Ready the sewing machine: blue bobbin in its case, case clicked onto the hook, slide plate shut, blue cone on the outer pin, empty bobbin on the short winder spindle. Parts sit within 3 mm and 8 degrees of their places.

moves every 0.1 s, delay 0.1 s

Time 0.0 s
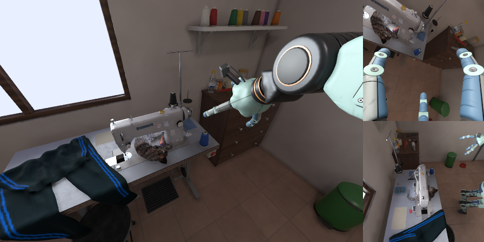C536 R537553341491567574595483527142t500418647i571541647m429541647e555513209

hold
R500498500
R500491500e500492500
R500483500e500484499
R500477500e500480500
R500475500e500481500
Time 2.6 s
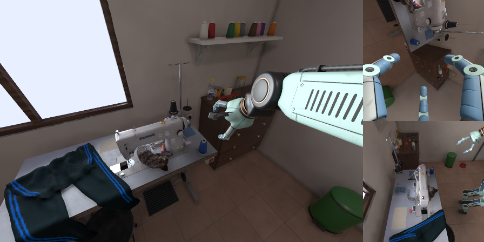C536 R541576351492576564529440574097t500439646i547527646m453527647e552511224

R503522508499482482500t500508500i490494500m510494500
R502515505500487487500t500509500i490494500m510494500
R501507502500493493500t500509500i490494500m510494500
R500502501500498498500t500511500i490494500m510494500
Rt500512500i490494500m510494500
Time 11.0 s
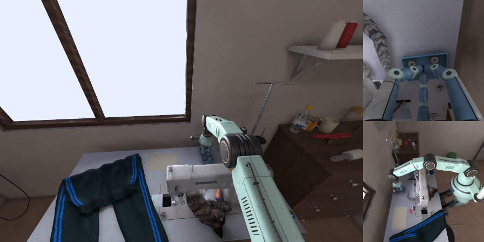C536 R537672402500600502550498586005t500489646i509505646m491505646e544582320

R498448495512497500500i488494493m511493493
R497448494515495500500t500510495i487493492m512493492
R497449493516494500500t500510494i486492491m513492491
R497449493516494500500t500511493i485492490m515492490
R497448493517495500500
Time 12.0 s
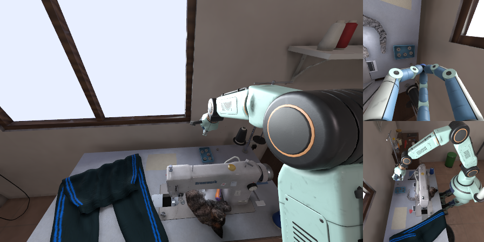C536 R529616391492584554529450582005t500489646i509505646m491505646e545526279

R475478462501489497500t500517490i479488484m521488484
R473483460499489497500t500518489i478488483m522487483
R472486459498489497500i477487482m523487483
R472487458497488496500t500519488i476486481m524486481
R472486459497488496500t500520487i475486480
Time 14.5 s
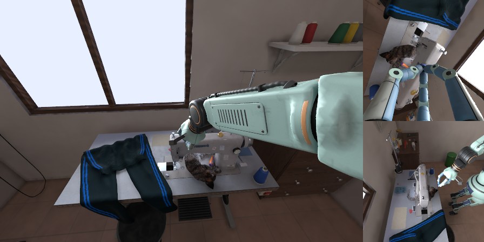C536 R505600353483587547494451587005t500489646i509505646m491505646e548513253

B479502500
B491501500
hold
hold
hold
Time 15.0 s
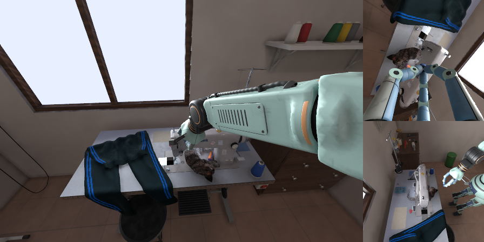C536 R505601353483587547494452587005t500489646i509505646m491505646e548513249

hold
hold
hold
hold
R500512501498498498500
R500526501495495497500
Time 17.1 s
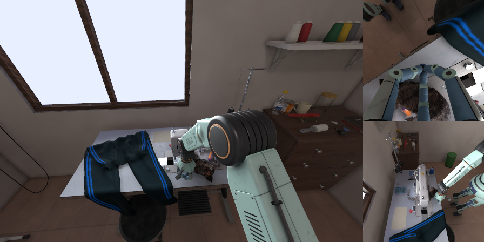C536 R504675355500600500446500584005t500489646i509505646m491505646e528549301

R500514500500500500500t500519488i476486481m524486481
R500508500
R500505500
hold
hold
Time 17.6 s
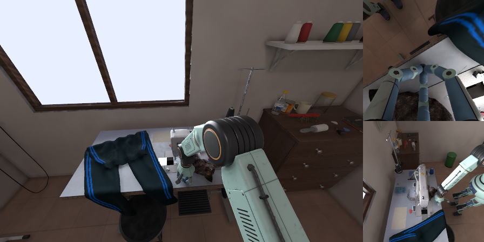C536 R504683355500600500446500584005t500489646i509505646m491505646e527554304

R500502500
R500503500t500520487i474486479m525485480
Rt500523485i472484476m528484476
Rt500526483i469482472m531482472
Rt500527481i468482469m532481470
hold
Rt500526482i468482471m532482471
R500502500t500519488i476486480m524486480
R500500500t500504496i493496494m507496494
Rt500492500i507504500m494504500
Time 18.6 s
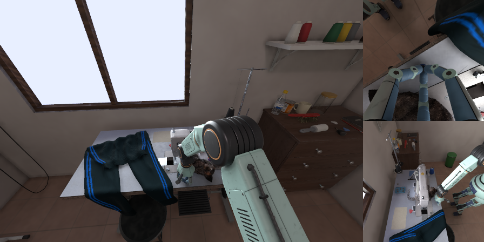C536 R504683355500600500446500584005t500489646i509505646m491505646e527554304

R500499500t500490501i509506501m491505501
R500497500t500490502i510507502m490506502
R500493500t500496502i505504502m494503502
R499483499i501501501m499501501
R498472499501502501500t500501500
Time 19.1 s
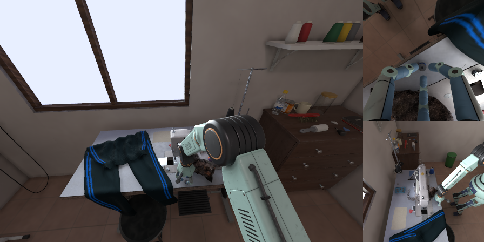C536 R504679355500600500446500584026t500479647i518511647m482511647e527551302

R494462497504506504500
R490454494506509507500
R487452492507512509500
R486452492508514509500
R485453492508514510500
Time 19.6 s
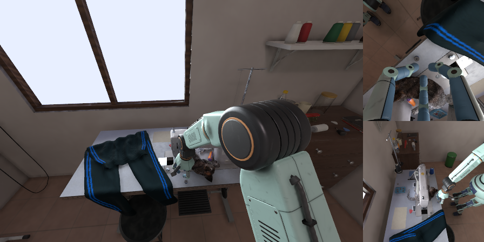C536 R499658353490599511461486591024t500480646i517510647m483510647e531537291

R484453491508514510500
R485453491508514510500
R485453492508514510500
R485453491508514510500
R484454492508514510500
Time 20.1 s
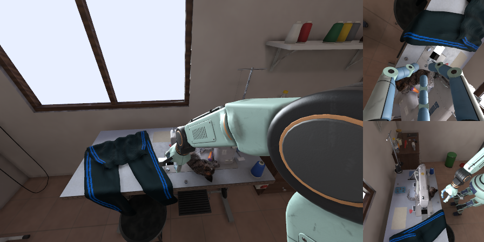C536 R489628348476591533495465593024t500480646i517510647m483510647e539519266

R482454494508515511500
R478457497507516511500
R470469508503517511500
R463483520498517512500
R463503527493519511500
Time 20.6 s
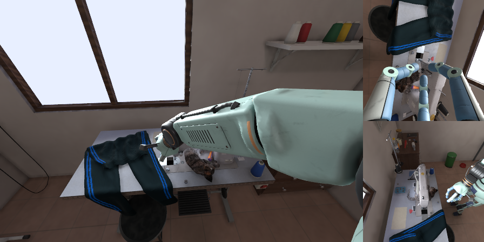C536 R477609349471583548527459587024t500480646i517510647m483510647e542516257

R471520528491520508500
R485534523490521504500
R499544518489521501500
R506548515488520499500
R508548514488519498500
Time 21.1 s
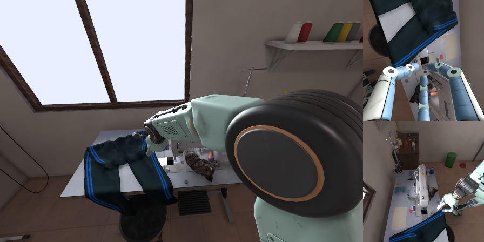C536 R468628362483590540565480573024t500480646i517510647m483510647e526529277

R508549514488519498500
R507548514488519499500
R507548514488520499500
R507548514489520498500
R508548514489519498500
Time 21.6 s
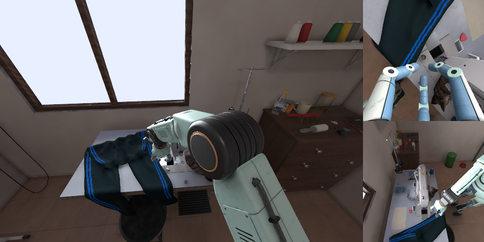C536 R472652369497597522586491550024t500480646i517510647m483510647e518544292

R508546514489518499500
R506536511491514499500
R504526508494510499500
R502516504496507499500
R502510503498504500500
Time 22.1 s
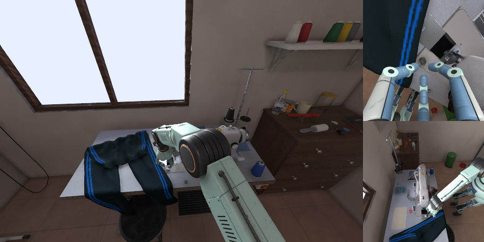C536 R476673374503600505596495526024t500480646i517510647m483510647e513566305

hold
R500501500500501500500
hold
R500500500
hold
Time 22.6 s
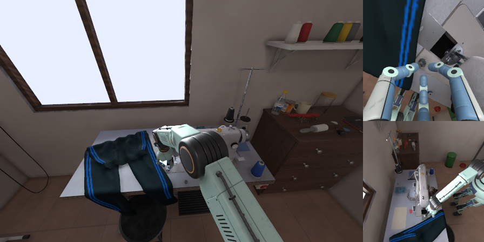C536 R476674375503600504597496523024t500480646i517510647m483510647e513569307

hold
hold
R500500501
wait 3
R500508498498500499500
R499516497496500498500
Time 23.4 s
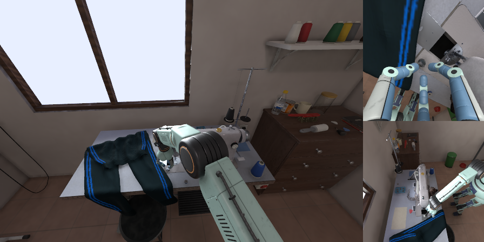C536 R476674375503600504597496523024t500480646i517510647m483510647e513569307

R499517498
R500514499
R501509500
R501505500
R500503500
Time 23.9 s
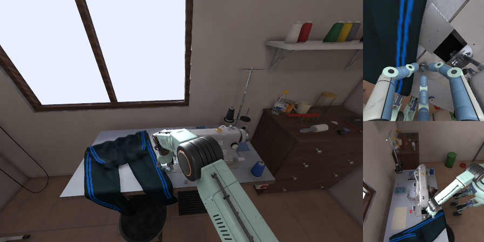C536 R476682374505600500597495523024t500480646i517510647m483510647e511576309

R500501500
hold
hold
Rt500505500i495497500m505497500
hold
Rt500505500i495497500m505497500
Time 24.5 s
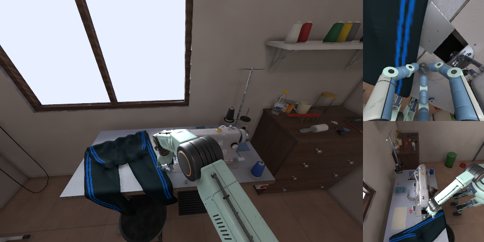C536 R476682374505600500597495523020t500482647i515509647m485509647e511576309

Rt500505500m505497499
Rt500502499i496497498m504498498
Rt500505497i491495495m507495496
Ri492495495m506496496
Rt500505498i492496496m507496496
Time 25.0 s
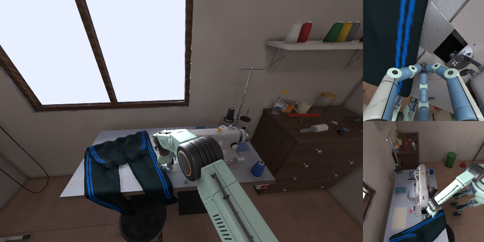C536 R476682374505600501597495523011t500486646i512507646m489507646e511576309

Rt500504499i492496497m508496497
R500499500t500505499i491495496m509496496
R500495500t500506498i490494495m510495495
R499483500500499500500t500507497i489494494m511495494
R497471499501498500500t500508496i488494493m512494493
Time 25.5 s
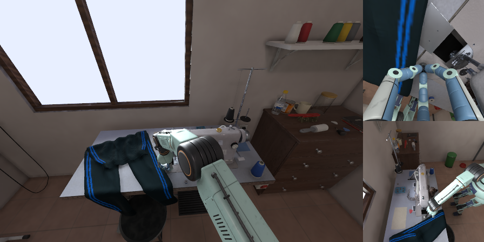C536 R476681374505600500597495523008t500488646i511506646m489505646e511575309

R493460498505493501500i487493492m513493492
R488452497508488502500t500509495
R484449496510484502500
R482450496511482502500
R481450496511482503500
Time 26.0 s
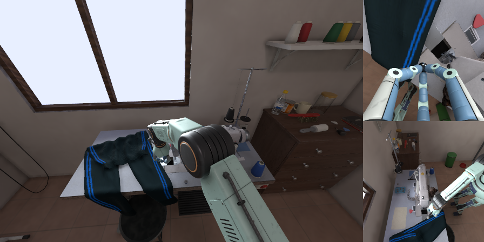C536 R471659373502599512592494539008t500488646i511506646m489505646e513557301

R482450496512482503500
R482451496512482503500
R482451496511482503500
R482451496511482503500
R482450497512482503500
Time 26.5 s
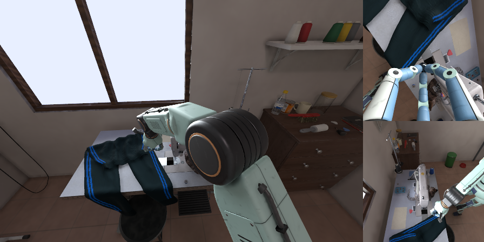C536 R460631371488594533574486566008t500488646i511506646m489505646e517539287

R483451496512482503500
R485452494512482502500
R500460486511480499500
R517471478510479496500
R532491475508481492500
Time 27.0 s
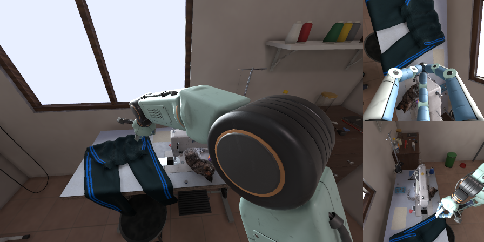C536 R454605368471584546547471583008t500488646i511506646m489505646e525527275

R538511477504484489500
R535529484499486487500
R529541493497487486500
R526547497496487486500
R525547498495488486500
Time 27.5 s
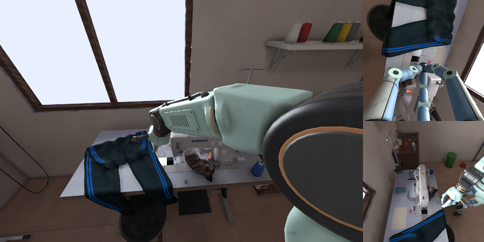C536 R473616357476588541509460591008t500488646i511506646m489505646e533522269

R524547497495488486500
R524547498495488486500
R524546498495488486500
R524546498495488486500
R524547497496488486500
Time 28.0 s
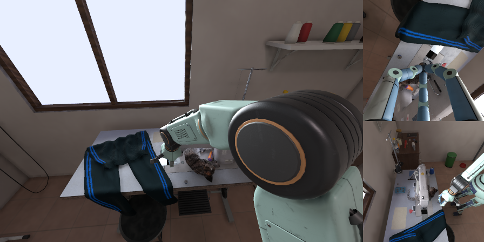C536 R485639356490595529480469593008t500488646i511506646m489505646e530528279

R524547497496488486500
R524546498496488486500
R523544498496489487500
R518536498496491489500
R512525498497494492500
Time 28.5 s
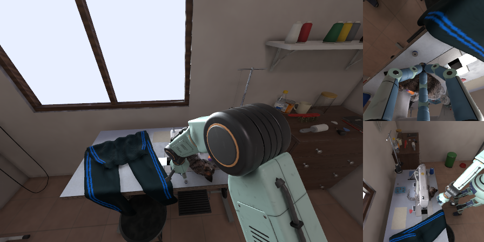C536 R499665355509597521453485587008t500488646i511506646m489505646e524540291

R508516499499496495500
R505509499500497497500
R503505499
R500501500
hold
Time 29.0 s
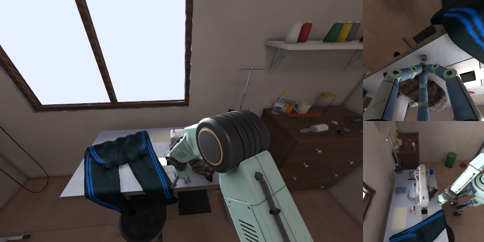C536 R504674354517597520446492583008t500488646i511506646m489505646e522545296

hold
R499508499500501500500
R498515497
R498515497
R499510499
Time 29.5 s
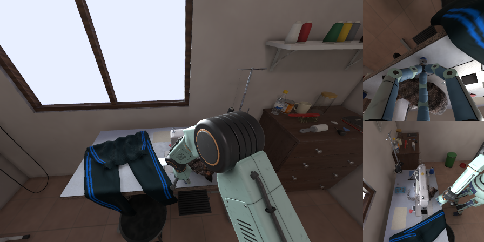C536 R503677353517597520446492584008t500488646i511506646m489505646e521547297

R501505502
R504502504499500501500
R505501504494500505500
R504502504489500509500
R503503504487500511500
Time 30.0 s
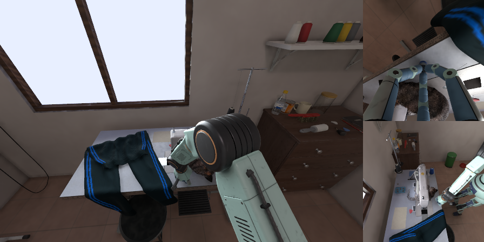C536 R504680354514598516447494584008t500488646i511506646m489505646e522549299

R503503504488500511500
R501504502493500507500
R500504500
hold
hold
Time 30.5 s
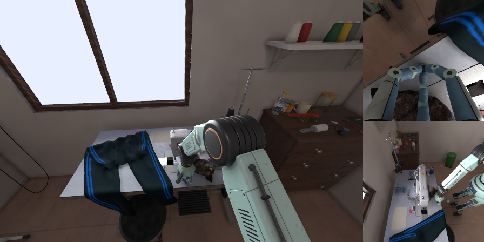C536 R505682355500600500447500585008t500488646i511506646m489505646e527553304

hold
Rt500507496i489494493m511494493
Rt500500499i497498497m503499497
Rt500492500i506504499m494504499
Rt500489501i509506501m491506501
Ri510507502m490507502
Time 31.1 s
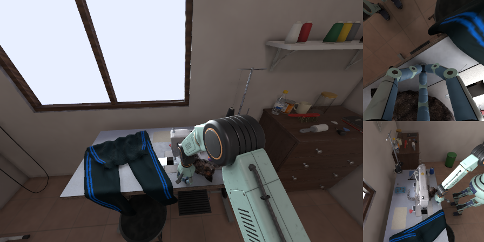C536 R505682355500600500447500585009t500487645i511506645m489505645e527553304

Ri506504501m494504501
hold
hold
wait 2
R500498500
R500496500
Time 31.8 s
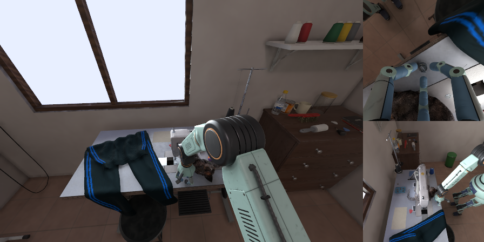C536 R505682355500600500447500585030t500477647i520512646m480512646e527553304

R500492500500494500500
R500487501500483500500
R500488501501472500500
R500494501501463499500
R500498501501457499500
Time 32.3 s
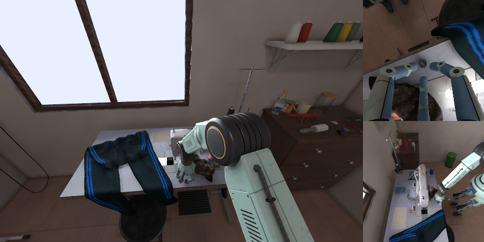C536 R505677355500600501423499564030t500477647i520512646m480512646e528550301

R499499501501456499500
R500499501501457499500
R500500501501456499500
R500500501501456499500
R500499501501456499500
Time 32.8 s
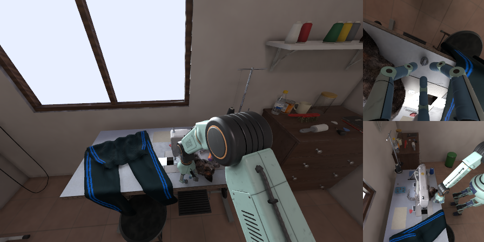C536 R505677356501600503400501494030t500477647i520512646m480512646e528549301

R500499501501455498500
R500500501501456497500
R500500501501456497500
R500499501501457498500
R500499501501456498500
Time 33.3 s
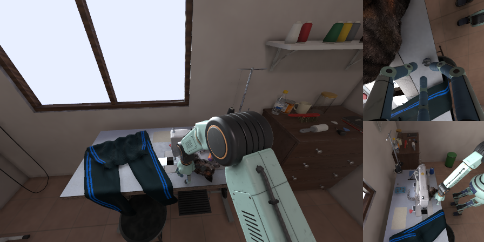C536 R505676357501600506439505421030t500477647i520512646m480512646e528548300

R500499501501455497500
R500499501501461498500
R500499501501470499500
R500500500501481499500
hold
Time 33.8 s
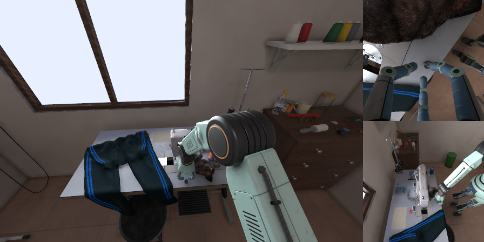C536 R505676357500600508508508401030t500477647i520512646m480512646e528548300

R500500500
R500500500500500500500
hold
Rt500516498i508504500m492504500
Rt500524489
Rt500529480
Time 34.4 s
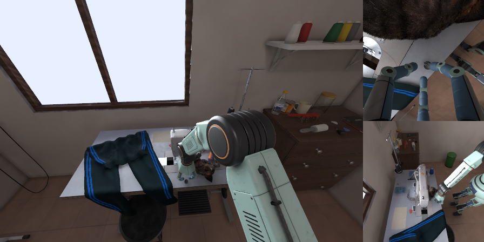C536 R505676357500600509515509402030t500480646i521512646m479512646e528548300

Rt500527477
Rt500521479
Rt500516484
Rt500514484
Rt500508485
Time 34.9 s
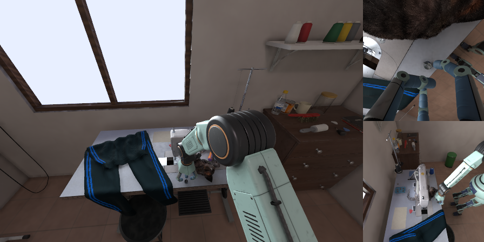C536 R505676357500600509515509402041t500522616i528516647m472516646e528548300

Rt500505490
Rt500501495
Rt500499496
Rt500499496
Rt500499496
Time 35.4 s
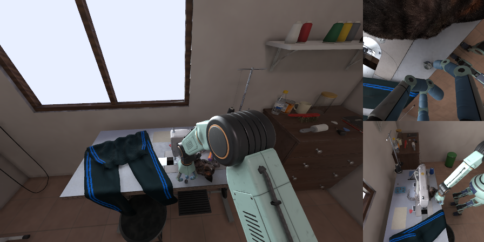C536 R505676357500600509515509402045t500528602i528516647m472516646e528548300

R501503500t500499500
R501510501500499500500t500499500
R500513501t500499500
R500512501
R500509500t500500498
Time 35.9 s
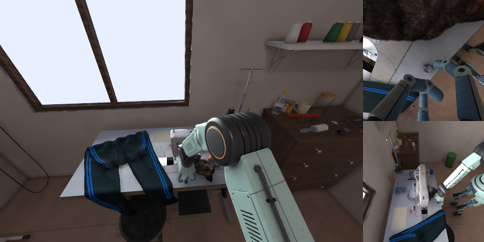C536 R505680357500600508516508402044t500526599i528516647m472516646e527550301

R500505500
R500503500
Rt500501500
Rt500501501
hold
Rt500501502
Rt500502504i499500501m501500501
